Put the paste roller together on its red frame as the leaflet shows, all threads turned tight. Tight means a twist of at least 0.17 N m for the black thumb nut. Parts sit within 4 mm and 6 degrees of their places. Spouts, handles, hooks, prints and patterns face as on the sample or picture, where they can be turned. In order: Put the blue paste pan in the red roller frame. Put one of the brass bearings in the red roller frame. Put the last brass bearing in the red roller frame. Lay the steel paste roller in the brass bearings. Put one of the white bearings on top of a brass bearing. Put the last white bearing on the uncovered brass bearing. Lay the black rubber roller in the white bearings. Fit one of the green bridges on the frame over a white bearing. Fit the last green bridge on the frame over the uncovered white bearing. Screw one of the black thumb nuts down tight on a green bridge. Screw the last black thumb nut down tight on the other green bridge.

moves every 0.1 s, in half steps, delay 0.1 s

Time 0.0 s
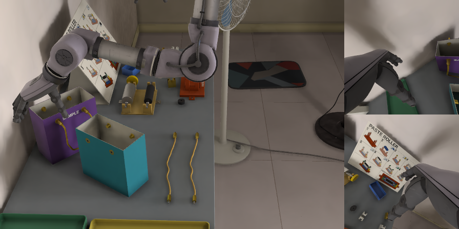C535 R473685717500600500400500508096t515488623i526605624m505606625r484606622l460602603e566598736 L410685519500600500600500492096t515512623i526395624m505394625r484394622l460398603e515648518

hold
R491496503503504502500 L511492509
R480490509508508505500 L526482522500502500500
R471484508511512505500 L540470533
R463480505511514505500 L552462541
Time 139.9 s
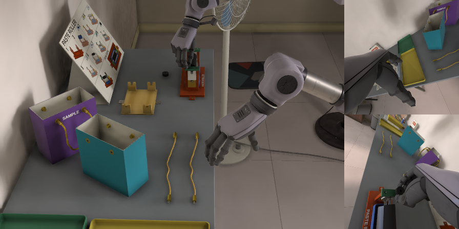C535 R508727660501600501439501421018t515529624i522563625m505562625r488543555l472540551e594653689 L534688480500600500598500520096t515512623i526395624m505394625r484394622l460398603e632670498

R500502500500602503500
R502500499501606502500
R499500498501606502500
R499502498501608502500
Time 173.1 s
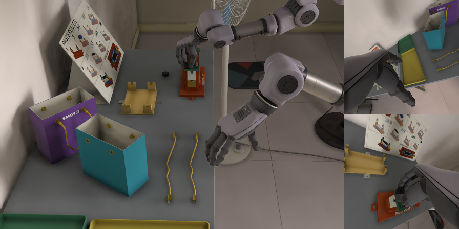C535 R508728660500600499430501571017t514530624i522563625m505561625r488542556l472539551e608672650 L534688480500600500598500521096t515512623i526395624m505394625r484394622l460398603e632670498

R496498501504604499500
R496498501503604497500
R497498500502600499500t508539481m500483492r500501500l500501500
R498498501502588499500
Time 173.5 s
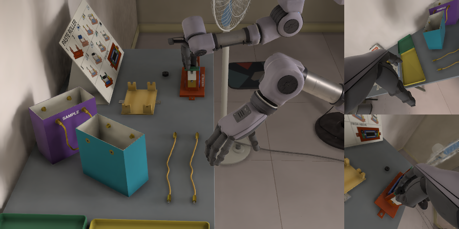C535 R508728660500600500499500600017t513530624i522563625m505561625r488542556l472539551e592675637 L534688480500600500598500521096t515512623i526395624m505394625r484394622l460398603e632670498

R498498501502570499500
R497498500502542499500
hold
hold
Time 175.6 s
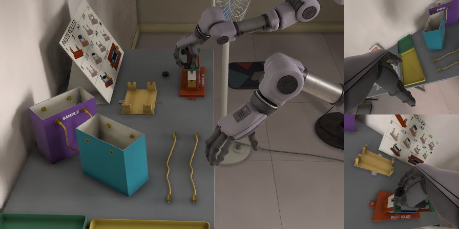C535 R508728660501600501406501533031t515524624i523570626m505569625r489540566l473538559e611669659 L534688480500600500598500520096t515512623i526395624m505394625r484394622l460398603e632670498

R500498500497392500500
R500500500497392500500
R501500502497396500500
R501500502497398497500
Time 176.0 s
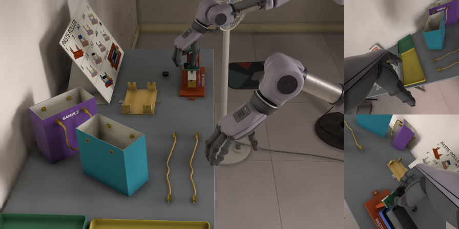C535 R508728660501600502411501454031t515524624i523570626m505570625r489540566l473538559e606658682 L534688480500600500598500520096t515512623i526395624m505394625r484394622l460398603e632670498

R498496501496408498500
R499496498496424498500
R502498499499452498500
hold
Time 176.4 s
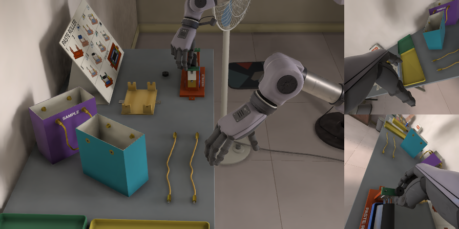C535 R508728660500600501459501409031t515524624i523570626m505570625r489540566l473538559e592654688 L534688480500600500598500520096t515512623i526395624m505394625r484394622l460398603e632670498

R501500502499498498500
hold
hold
R500500500499502498500t500501500i500498500m500498500
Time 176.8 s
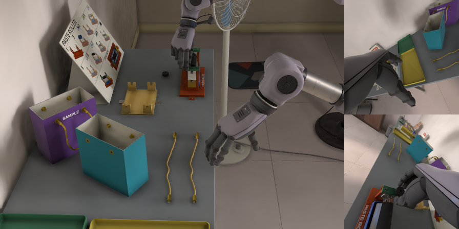C535 R508728660500600501466500406031t515524624i523570626m505570625r489540566l473538559e590654688 L534688480500600500598500520096t515512623i526395624m505394625r484394622l460398603e632670498

R502502499499504498500t500505500i499494500m500495500
R502502499500506500500m500495500
R502500499500506500500t500504500i499494500m500494500
R500500500500510500500t500499500i499494500m500494500
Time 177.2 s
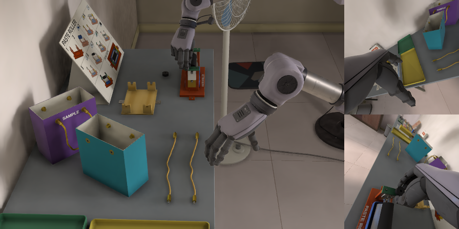C535 R508728660501600500464500407023t515527624i522565626m505565626r489540566l473538559e590654688 L534688480500600500598500520096t515512623i526395624m505394625r484394622l460398603e632670498

R500500500500522500500t501501500i500498500m500499500
R501502502500556500500t502517496i499492497m500494497r500500499l500500499
R501502502502590499500t503533488i499485494m500487493r500500497l500500497
R502502499501602502500t505541480i498478490m500481490
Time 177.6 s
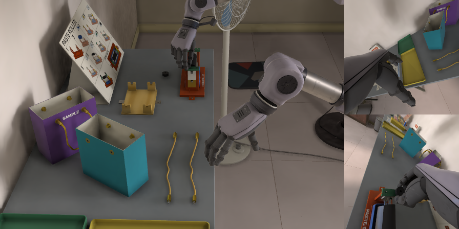C535 R508728660501600500444501417020t515528625i522563626m505563626r489540566l473538559e595653689 L534688480500600500598500520096t515512623i526395624m505394625r484394622l460398603e632670498

R499500498501604502500t505539481r500500497l500500498
R499500498501604502500t505539481i498477491m500480490r500500497l500500498
R497500500501608502500l500500498
R498500501503610500500r500500497l500500498
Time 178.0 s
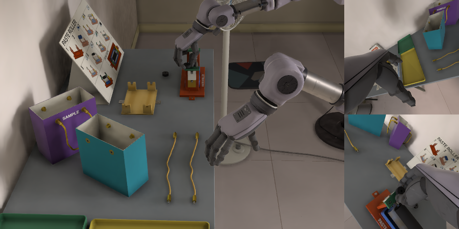C535 R508728659501600499402501480017t514530624i522562625m505563625r489540562l473538556e610661676 L534688480500600500598500521096t515512623i526395624m505394625r484394622l460398603e632670498

R498500501503608500500
R498500501503608500500r500501497l500501498
R498500501504608499500
R498500501503606497500
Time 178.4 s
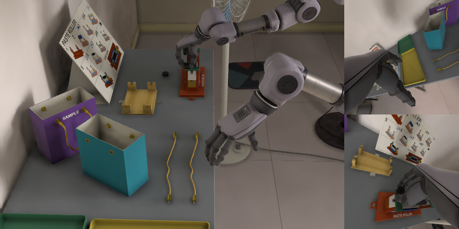C535 R508728659500600499419501558017t514530624i522562626m505563625r488541558l473538554e609671652 L534688480500600500598500521096t515512623i526395624m505394625r484394622l460398603e632670498

R500500503502608499500r500501498l500501498
R501500502502608499500
R501500502502604499500
R501500502502594499500
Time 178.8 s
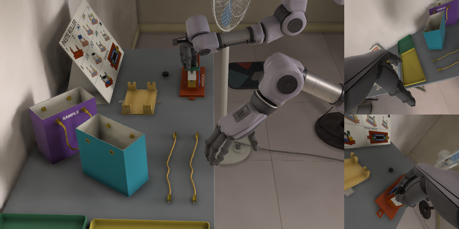C535 R508728660500600499485501599017t513530624i522562626m505563625r488542556l472539551e594675638 L534688480500600500598500521096t515512623i526395624m505394625r484394622l460398603e632670498

R501498502502576499500
R501498502500544497500
hold
Rt508539481r500501500l500501500
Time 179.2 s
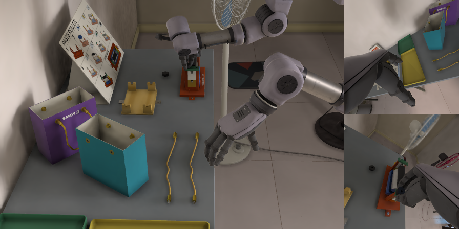C535 R508728660500600500540500592017t513530624i522561626m505563625r488542556l472539551e579674635 L534688480500600500598500520096t515512623i526395624m505394625r484394622l460398603e632670498

hold
Rt506533486i499482493m500483492
R502498499500498500500t502513497i499493498m500493498
R502500499500496500500t499500500i500501500m500501500r500499500l500499500
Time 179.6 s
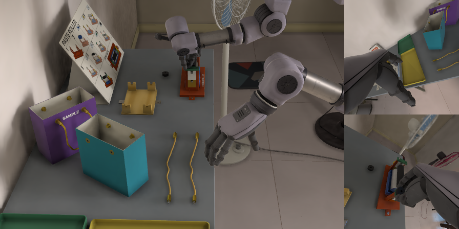C535 R508728660501600500541500591017t514530624i522562626m505563625r488543556l472540551e578673635 L534688480500600500598500520096t515512623i526395624m505394625r484394622l460398603e632670498

R500500500500494500500t499500500
R500500500500492500500t499500500
R500500500500488500500t500500499i500500499m500501499
R500500500500480500500t500498499i500502499m500502499
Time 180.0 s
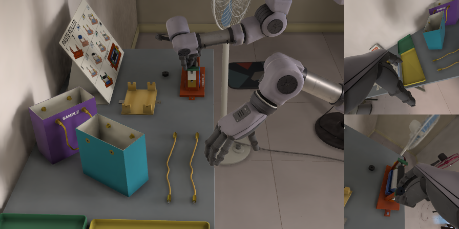C535 R508728660501600500537500593022t513527625i522564626m505565626r488542556l472539551e579674635 L534688480500600500598500520096t515512623i526395624m505394625r484394622l460398603e632670498

R502500499498450501500t500495499i501506500m500506500r500499502l500499502
R502500499498420501500t501495500i501506500m500506500r500499505l500499504
R503502500500404500500t501498500m500503500r500498508l500498505
R500500500500400500500i500501500l500499505
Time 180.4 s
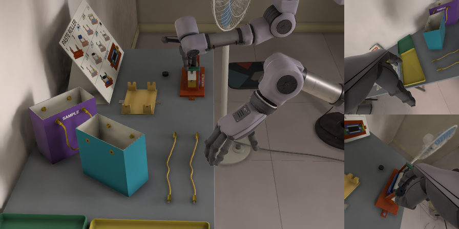C535 R508728660501600500502500600031t514523624i522569625m505570625r488541558l473539553e589675636 L534688480500600500598500520096t515512623i526395624m505394625r484394622l460398603e632670498

R500500500498398501500t501501500m500499500r500499505l500500504
R500500500498398501500l500500503
R502498499500400503500
R502498499497398503500
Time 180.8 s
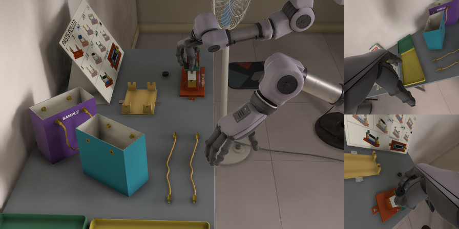C535 R508728660502600500433501574032t515523624i523570625m505570625r489540565l473538558e605673646 L534688480500600500598500520096t515512623i526395624m505394625r484394622l460398603e632670498

R501498502497398503500
R498498501498398501500
R500500500498398501500
R502500499497398500500
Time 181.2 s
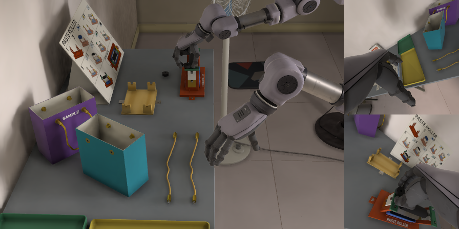C535 R508728660501600501400501508031t515524624i523570625m505570625r489540566l473537559e612666667 L534688481500600500598500520096t515512623i526395624m505394625r484394622l460398603e632670498

R503500503497398500500
R500500503497402500500t499500501
R498498501497412500500
R499496498496426501500
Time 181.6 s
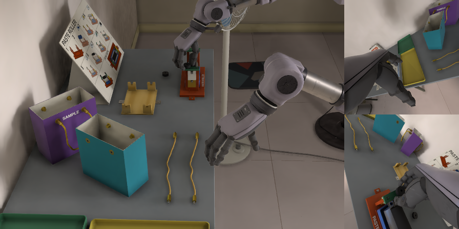C535 R509729660501600501421502438031t515524624i523570625m505570625r489540566l473537559e603656686 L534688481500600500598500520096t515512623i526395624m505394625r484394622l460398603e632670498

R500496500497456500500
R500498500
hold
hold
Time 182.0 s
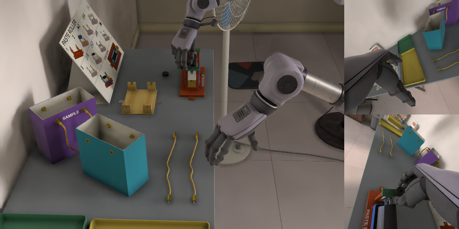C535 R508728660500600500448500415031t515524625i523570625m505570625r489540566l473537559e595653689 L534688480500600500598500520096t515512623i526395624m505394625r484394622l460398603e632670498

Rt500503499i500498500m500499500
R500500500498504501500t500507499i500495500m500496500
R500500500498506501500t500506500i499495500m500496500
R500500500500506500500i499495500m500495500
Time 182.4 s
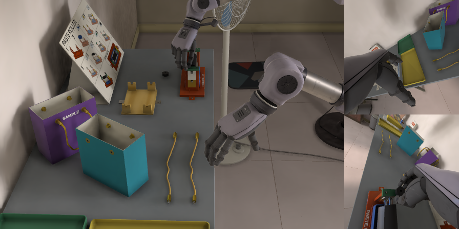C535 R508728660500600500446500416024t515528624i522567625m505567625r489540566l473537559e595653689 L534688480500600500598500520096t515512623i526395624m505394625r484394622l460398603e632670498

R499500498500512500500t500498500i499494500m500495500
R499502498500522500500i500499500m500495500
R500502500502552499500t501502499i500498499m500499500
R501502502502584499500t502519495i499492497m500495497r500501499l500500499
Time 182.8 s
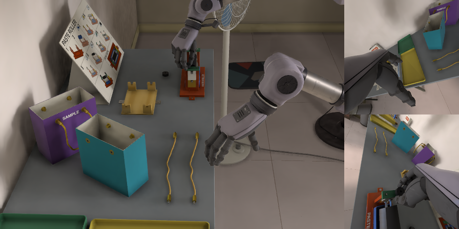C535 R508728660500600500435500424022t514526625i522564626m505563626r489540566l473537559e597653689 L534688480500600500598500521096t515512623i526395624m505394625r484394622l460398603e632670498

R502502499500600500500t504533488i499483494m500487493r500500497l500500498
R500500497501600502500t506541481i498477491m500481490l500500497
R499500498501600502500t508539481r500500497
R499500498501600502500r500500497l500500498
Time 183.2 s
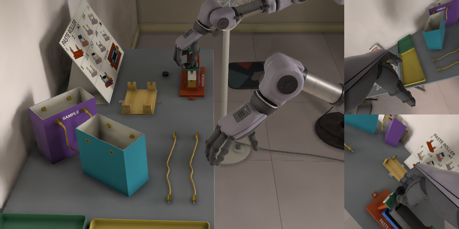C535 R508728660501600499401501486016t510531624i522563625m505562624r489540563l473537557e609661676 L534688480500600500598500520096t515512623i526395624m505394625r484394622l460398603e632670498

R497500500501602502500l500500498
R497498500503602500500t512538481r500500497l500500498
R498498501502600499500
R498500501502602499500t515539481r500501497l500501498
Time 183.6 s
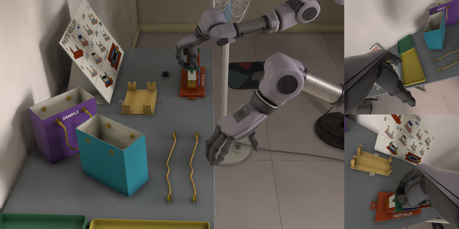C535 R508728659500600499419501558016t508531623i522562625m505563625r489540559l473537554e610670655 L534688480500600500598500521096t515512623i526395624m505394625r484394622l460398603e632670498

R498500501502602499500
R500498500503602497500
R501498502502602499500t519540480m500480490r500501499l500501498
R501500502502600499500
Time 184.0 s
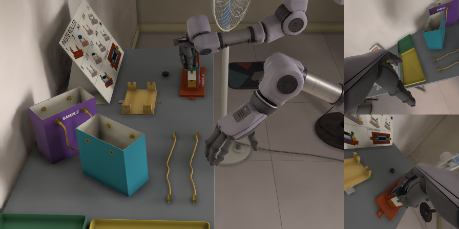C535 R507728660500600499481501598015t504531623i522560625m505563625r488541557l473538553e597675639 L534688480500600500598500521096t515512623i526395624m505394625r484394622l460398603e632670498

R503498500500588497500t523540480r500502499l500501499
R503498500500574497500
R507500499500544497500t523540479i499483492m500477488l500501500
hold
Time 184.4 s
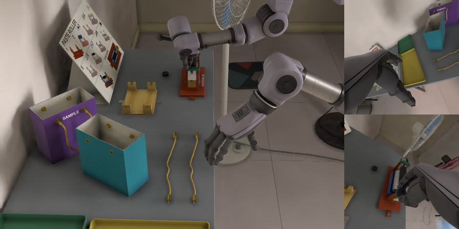C535 R507728660499600500537500593015t505531623i521558624m505565625r488543556l472540551e581674635 L533688481500600500598500521096t515512623i526395624m505394625r484394622l460398603e632670498

hold
Rt524541478i499484493
Rt517532487i499487495m500482492
Rt507511498i500496499m500494498
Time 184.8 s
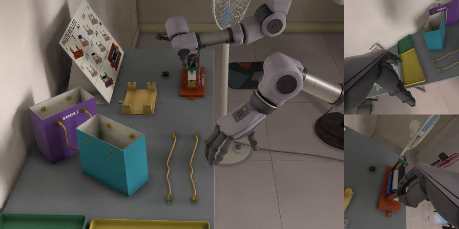C535 R507728660499600500539500592015t506531623i522559624m505564625r488543556l472540551e579674635 L533688481500600500598500520096t515512623i526395624m505394625r484394622l460398603e632670498

Rt499500500i500500499m500499500
Rt501499500i500501500m500500499
R509500498
Rt502499500i500501500m500500499
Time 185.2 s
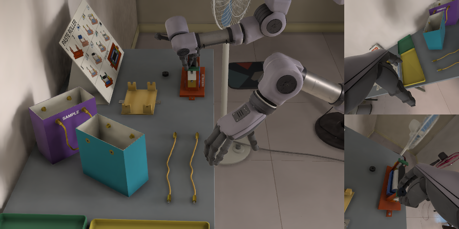C535 R507728660499600500540500592019t504529623i522560625m505567626r488543556l472540551e579674635 L533688480500600500598500520096t515512623i526395624m505394625r484394622l460398603e632670498

R509500498499502498500t501497500i500503500m500501500
Rt504492500i501509500m500505500r500499503l500499502
Rt506493501i501512500m500507500r500499505l501498505
Rt507496501i501513501r500499505l501498506
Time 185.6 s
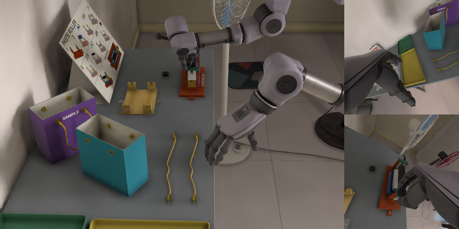C535 R507728660499600500541500591028t507524623i522564624m505571626r488542557l472539552e578673635 L533688480500600500598500520096t515512623i526395624m505394625r484394622l460398603e632670498

Rt505500501i501507501m500501500r500499505l500499505
Rt504501500i500499500m500497499r500499505l500500503
Rm500496500r500499504l500500502
Rm500497500
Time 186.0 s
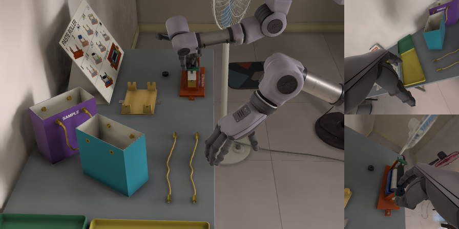C535 R508728660500600500541500591035t514523624i523573625m505573625r489541564l473538558e579674635 L534688480500600500598500520096t515512623i526395624m505394625r484394622l460398603e632670498

Ri500499500r500499501
R500496500t500497500i500502500m500502500
R500478503t500496500i500504500m500504500
R497460505500498500500m500504500
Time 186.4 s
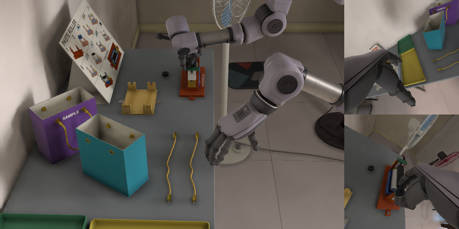C535 R508727660500600500541500591036t515521624i523572625m505572625r489540566l473538559e579674635 L534688480500600500598500520096t515512623i526395624m505394625r484394622l460398603e632670498

R490458516500488500500
R484468530500478500500
R478486545500470500500
R472498550500466500500
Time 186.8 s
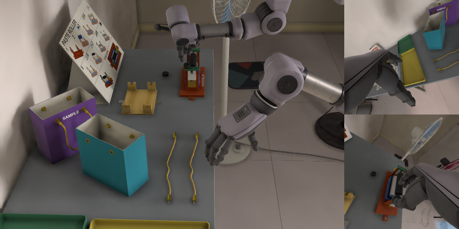C535 R505719665500600500530500595041t515519624i523575625m505575625r489540566l473538559e579673639 L534688480500600500598500520096t515512623i526395624m505394625r484394622l460398603e632670498

R471502555500464500500
R471504555500464500500
R471504552500464500500
R471504552500462500500
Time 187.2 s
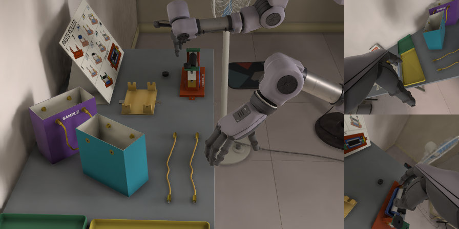C535 R499720676501600499503501600041t515519624i523575625m505575625r489540566l473538559e580672649 L534688480500600500598500520096t515512623i526395624m505394625r484394622l460398603e632670498

R472506550501464502500
R475510548501464502500
R479520542498464501500
R480528535498464501500
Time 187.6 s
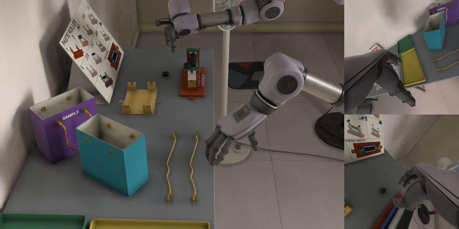C535 R493722687501600500475500597041t515519624i523575625m505575625r489540566l473538559e581669660 L534688480500600500598500520096t515512623i526395624m505394625r484394622l460398603e632670498

R485536529501464502500
R487544525501464502500
R490552519498464501500
R492552515498466501500
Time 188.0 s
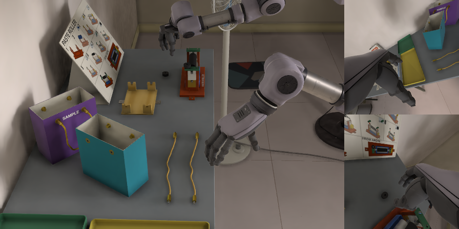C535 R489731693501600500450501586041t515519624i523575625m505575625r489540566l473538559e582667666 L534688480500600500598500520096t515512623i526395624m505394625r484394622l460398603e632670498

R495546510501472502500
R497534505501480502500
R498520501498488501500
R500508503
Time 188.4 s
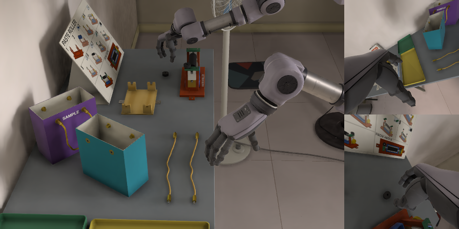C535 R488739696500600500434500575041t515519624i523575625m505575625r489540566l473538559e582667666 L534688480500600500598500520096t515512623i526395624m505394625r484394622l460398603e632670498

hold
hold
hold
R493516492
R488534489
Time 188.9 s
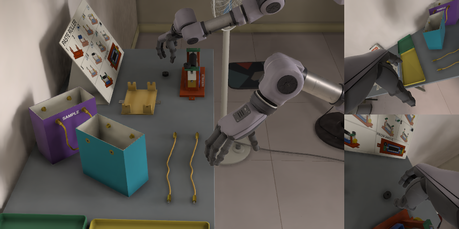C535 R488740696500600499433501575041t515519624i523575625m505575625r489540566l473538559e582667667 L534688480500600500598500520096t515512623i526395624m505394625r484394622l460398603e632670498

R487542488501500502500
R491542492
R496542495
R497540497
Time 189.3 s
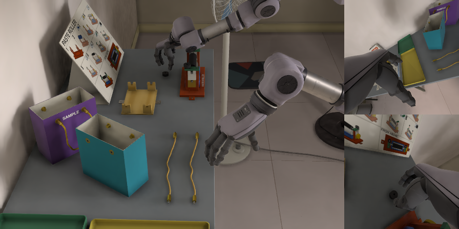C535 R486748694500600500433500575041t515519624i523575625m505575625r489540566l473538559e576668660 L534688480500600500598500521096t515512623i526395624m505394625r484394622l460398603e632670498

R499536498
R500526500
R501514502
hold
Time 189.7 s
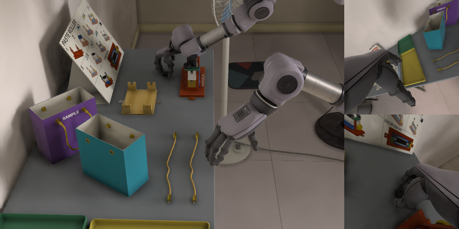C535 R485756693500600500433500575041t515519624i523575625m505575625r489540566l473538559e571668657 L534688480500600500598500520096t515512623i526395624m505394625r484394622l460398603e632670498

hold
hold
R500478500
R501456502
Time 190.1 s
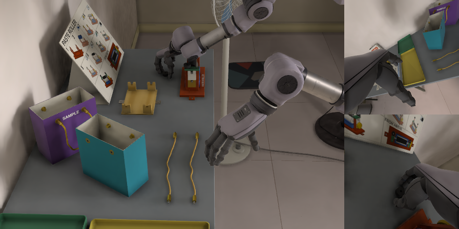C535 R486756693500600500433500575041t515519624i523575625m505575625r489540566l473538559e571668657 L534688480500600500598500520096t515512623i526395624m505394625r484394622l460398603e632670498

R505442506
R511434509
R511448509
R509466508
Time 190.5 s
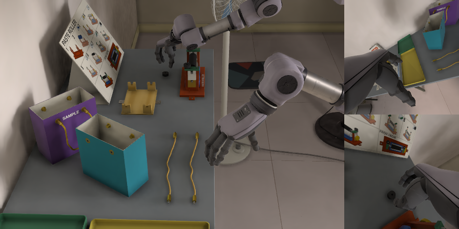C535 R487743695499600500433499575041t515519624i523575625m505575625r489540566l473538559e579668663 L534688480500600500598500520096t515512623i526395624m505394625r484394622l460398603e632670498

R505484503
R503494503
hold
hold
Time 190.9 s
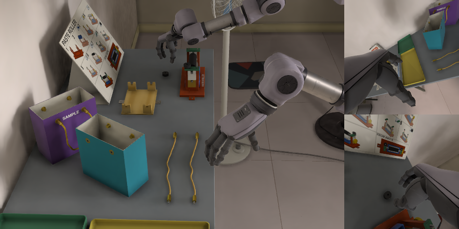C535 R488740696499600500433500575041t515519624i523575625m505575625r489540566l473538559e582667666 L534688480500600500598500520096t515512623i526395624m505394625r484394622l460398603e632670498

hold
R495516494
R489532491500500497500
R489542491
R490542495
